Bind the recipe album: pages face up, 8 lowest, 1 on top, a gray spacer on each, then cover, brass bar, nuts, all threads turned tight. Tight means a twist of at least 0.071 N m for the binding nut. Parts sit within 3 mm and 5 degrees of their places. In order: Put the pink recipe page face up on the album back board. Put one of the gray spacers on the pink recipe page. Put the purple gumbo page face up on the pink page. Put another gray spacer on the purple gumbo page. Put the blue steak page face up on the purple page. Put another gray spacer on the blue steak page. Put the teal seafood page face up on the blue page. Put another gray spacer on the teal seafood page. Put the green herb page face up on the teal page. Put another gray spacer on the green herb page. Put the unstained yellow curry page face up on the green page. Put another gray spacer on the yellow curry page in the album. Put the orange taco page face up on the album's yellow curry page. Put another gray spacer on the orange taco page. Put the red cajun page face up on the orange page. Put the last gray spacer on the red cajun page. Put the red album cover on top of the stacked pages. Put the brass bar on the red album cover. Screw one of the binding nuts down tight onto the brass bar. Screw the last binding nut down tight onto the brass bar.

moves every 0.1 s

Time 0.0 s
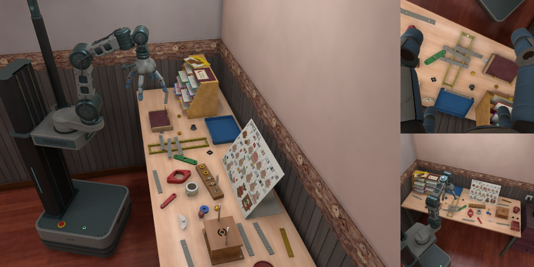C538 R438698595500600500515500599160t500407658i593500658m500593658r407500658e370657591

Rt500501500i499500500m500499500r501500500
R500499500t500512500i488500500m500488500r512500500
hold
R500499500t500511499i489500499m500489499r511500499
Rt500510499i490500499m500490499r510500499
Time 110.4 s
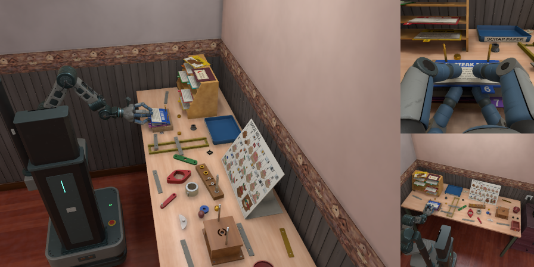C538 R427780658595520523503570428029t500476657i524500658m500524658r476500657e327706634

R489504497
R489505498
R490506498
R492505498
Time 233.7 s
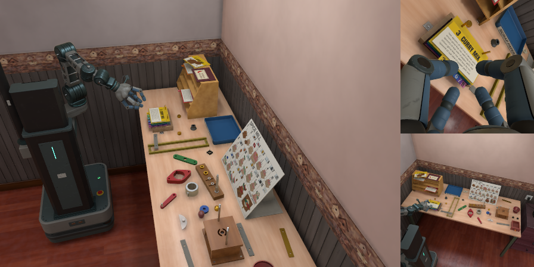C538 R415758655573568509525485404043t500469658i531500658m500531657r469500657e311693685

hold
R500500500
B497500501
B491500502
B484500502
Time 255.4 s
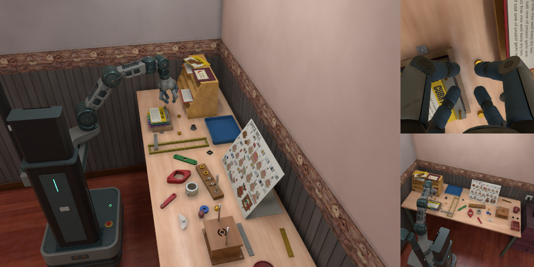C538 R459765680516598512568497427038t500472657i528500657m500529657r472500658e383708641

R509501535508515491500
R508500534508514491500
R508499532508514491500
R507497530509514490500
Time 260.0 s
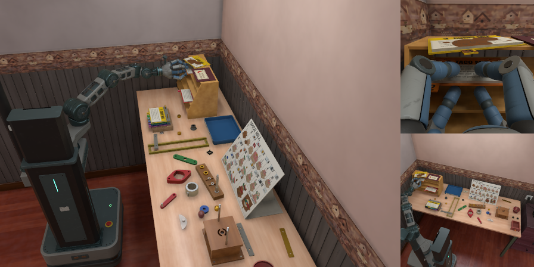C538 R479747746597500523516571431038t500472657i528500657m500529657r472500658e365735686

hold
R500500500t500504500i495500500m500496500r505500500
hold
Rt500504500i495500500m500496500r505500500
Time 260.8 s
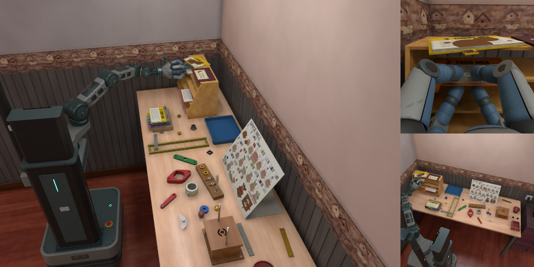C538 R479747746597500523516571431023t500480657i519500657m500522657r481500658e365735686

Rt500504500i495500500m500496500r505500500
Rt500504500i495500500m500496500r505500500
Rt500504500i495500500m500496500r505500500
Rt500504500i500500499m500496500r501500499
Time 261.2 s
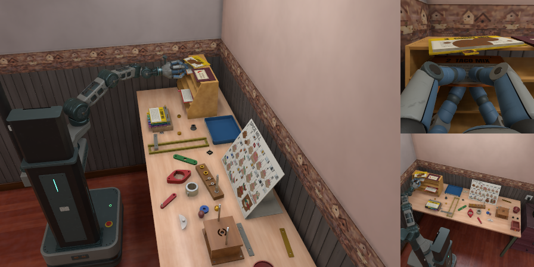C538 R479747746597500523516571431015t500484657i516500658m500517657r484500658e365735686

Rt500499500i500500499m500496500r501500499
Rt500499500m500498500
Rt500511494i481500490m500485491r519500490
Rt500523487i466500479m500470480r533500479
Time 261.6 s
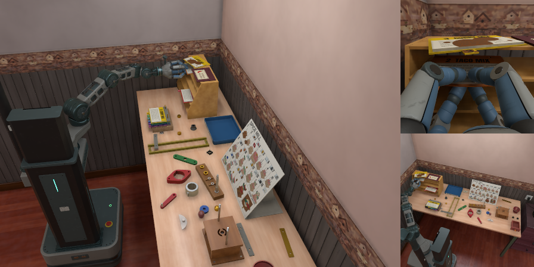C538 R479748746597500523516571431010t500486657i514500657m500515657r486500657e365735686

Rt500525484i462500473m500465474r538500472
Rt500519488i470500480m500471480r532500478
R498498500t500519489
R496497499
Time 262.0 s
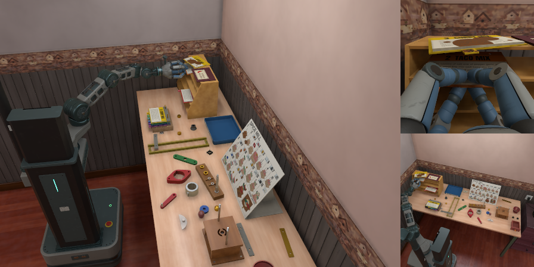C538 R479748746597501523516571431009t500487656i513500657m500515657r486500657e365735685

R490495497t500520488i468500478m500469478r534500476
R483494496t500522486i465500475m500465474r537500472
R476493494t500524483i462500470m500464471r539500469
R475497494t500520487i468500477m500470478r533500476
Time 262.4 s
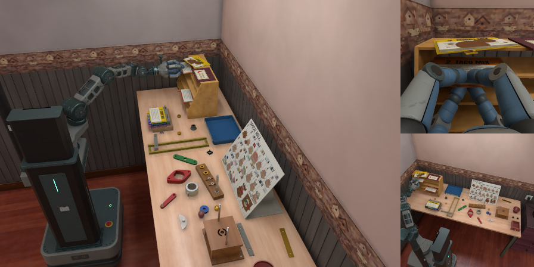C538 R472746744597500523516571431007t500487656i513500656m500513656r487500657e360729685

R471497491t500519489i469500479m500471480r532500478
R466497491
R467498492t500522486i465500474m500468475r535500473
R469499492t500524483i462500470m500464471r539500469
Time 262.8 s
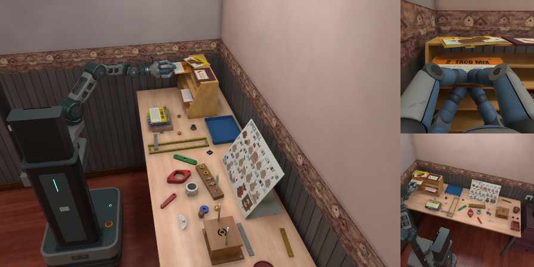C538 R458745741597500524516571431007t500487656i513500657m500513656r487500657e349721683

R473499493t500526482i461500468m500463469r540500467
R478499494
R485500496t500525483
R490500497
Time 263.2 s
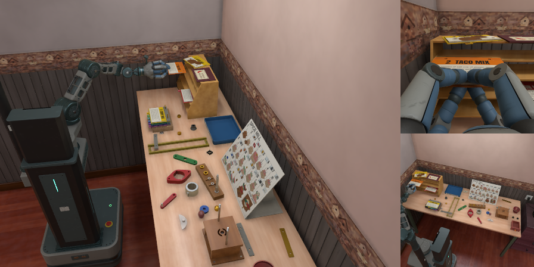C538 R449744739597500523516571431006t500487656i512500656m500513656r488500657e341717681

R495500499
R499500499
hold
hold
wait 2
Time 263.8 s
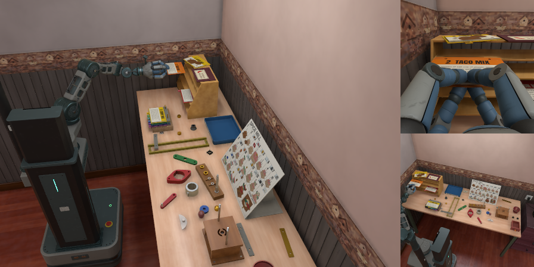C538 R449744739597500523516571431006t500487656i512500656m500513656r488500657e340716681

R501500497
R503501493
R504502488500499500500
R505503482500499501500
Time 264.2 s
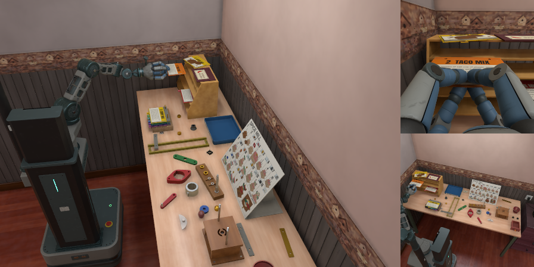C538 R450745735597501524516571431006t500487656i512500656m500513656r488500657e341715679

R506504477500499502500e498492485
R506505471499499502500e496492482
R504506466499499502500e495490479
R502506460499499502500e494488476
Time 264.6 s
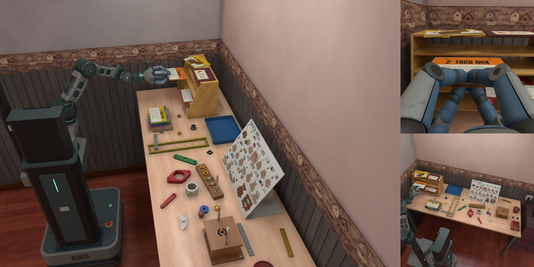C538 R452747722597503525515571431006t500487656i512500656m500513656r488500657e339711672

R500507455499499502500e492487473
R495508451499499503500e489486470
R491508448499499503500e486486468
R486507446499499503500e483486467
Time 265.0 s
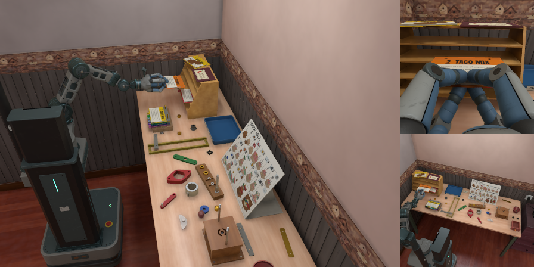C538 R449751701596507527514570430006t500487656i512500656m500513656r488500657e335706660

R481506445500500503500e477485466
R477506446500500504500e475486467
R474505448499500503500e475487469
R473504451499500503500e473487471
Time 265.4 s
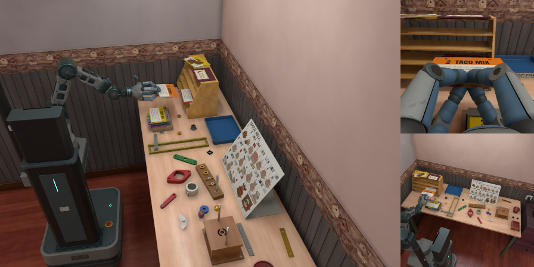C538 R438753679596511527512570430006t500487656i512500656m500513656r488500657e324700646

R471503456499501503500e471490475
R471502461499501503500e470492478
R472501466499501503500
R475500470499501502500
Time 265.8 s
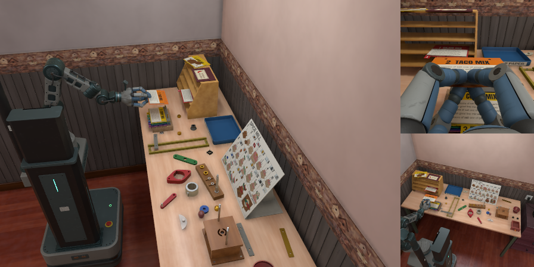C538 R425754663596515526508570429006t500487656i512500656m500513656r488500657e312696637

R478500475499502502500
R481499480
R486499485i461499469r540499467
R490500490500501501500
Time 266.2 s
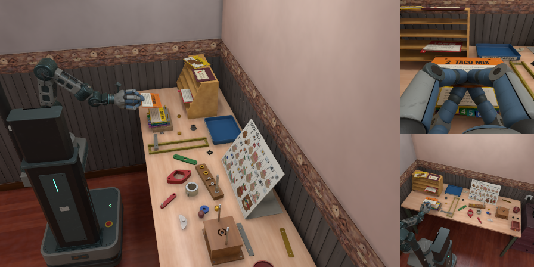C538 R418753655596516524506570429006t500487656i512500656m500513656r488500657e303694633

R496500495
hold
Ri461499469m500463469r540499467
R500500500i461499469r540499467
Ri461499469r540499467
R500501500i461499469r540499467
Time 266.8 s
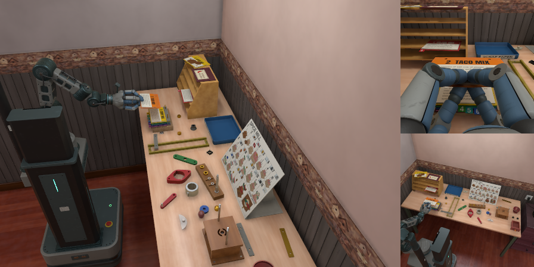C538 R417753654596517523505570429006t500487656i512500656m500513656r488500657e301694632

R500505500i461499469r540499467
R500511500i461499469r540499467
R500517500i461499469r540499467
R500521501i461499469r540499467
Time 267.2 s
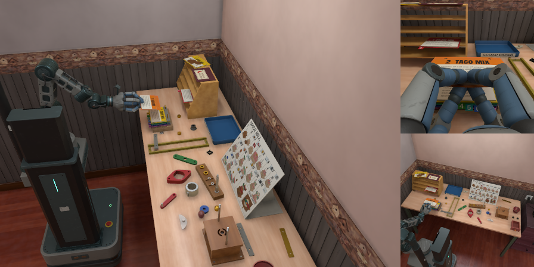C538 R417757654596517523505570429006t500487656i512500656m500513656r488500657e305695632

R500523501i461498469r540499467
R500522500i461498469r540499467
R500518499499500500500i461498469r540498467
R500514500i461498469r540498467
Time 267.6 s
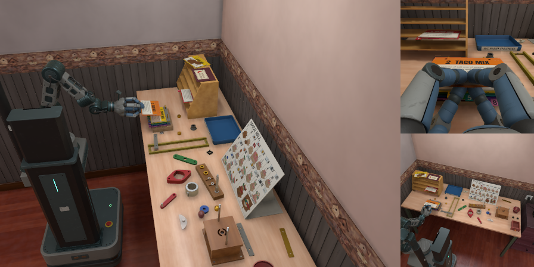C538 R417766654596517523505570428006t500487656i512500656m500513656r488500657e313697632

Ri461498469r540498467
R500502500i461498469r540498467
Ri461498469r540498467
Ri461498469r540498467
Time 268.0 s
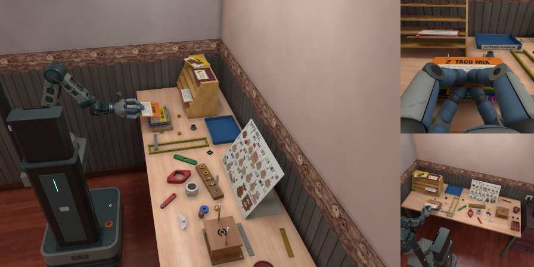C538 R417768654596517523505569428006t500487656i512500656m500513656r488500657e314698632

Rt500524484i461498469r540498467
R502501501i461498469r540498467
R507502503i461498469r540498467
R514503505501499499500i461498469r540498467
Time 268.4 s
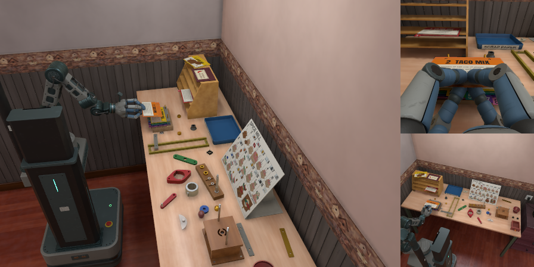C538 R419769655596517523505570428006t500487656i512500656m500513656r488500657e316699632

R521504506i461498469r540498467
R522505506501500498500i461498469r540498467
R519505507i461498469r540498467
R513505505i461498469r540498467
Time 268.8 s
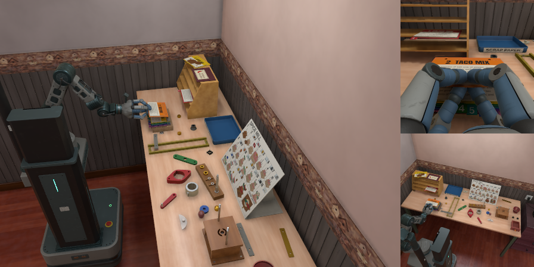C538 R427771658596514524507570429006t500487656i512500657m500513656r488500657e325702634

R507506502i461498469r540498467
R502507501i461498469r540498467
R500506500i461498469r540498467
R500506500i461498469r540498467
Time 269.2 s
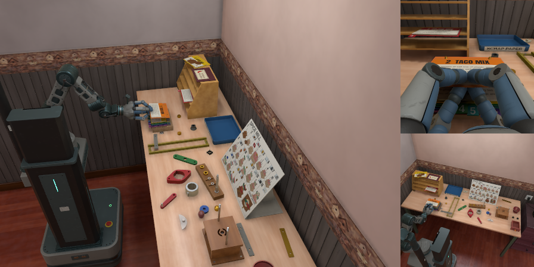C538 R429774658596514524507570429006t500487656i512500656m500513656r488500657e328704634

R500504500i461498469r540498467
R500503500i461498469r540498467
Ri461498469r540498467
Ri461498469r540498467
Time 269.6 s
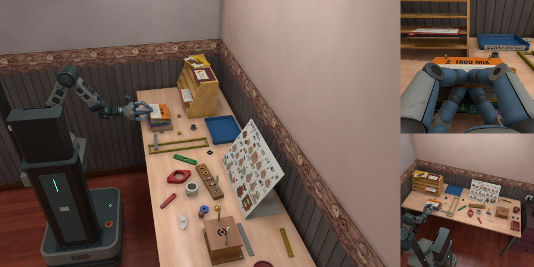C538 R429775658596514524507570429006t500487656i512500657m500513656r488500657e329705634

Ri461498469r540498467
Ri461498469r540498467
Rt500519489i469498478m500470478r532498477
R501498500499500501500t500507497i489499494m500489494r512499494
R502497501499500503500t500499500i501500500m500501500r499500500
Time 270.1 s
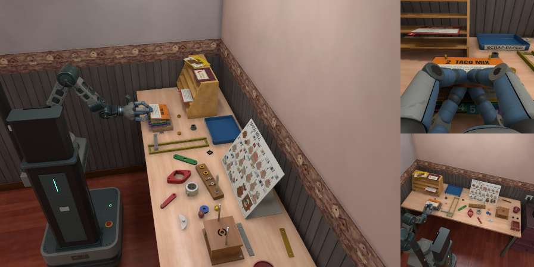C538 R429774658596515524507570429007t500487656i513500657m500513656r487500657e329704634

R503497501499501504500t500497500i503500500m500503500r497500500
R503497501499501504500t500495499i505500499m500505499r495500499
Rt500491500i510500500m500509500r490500500
Rt500490501i511500500m500510501r489500500
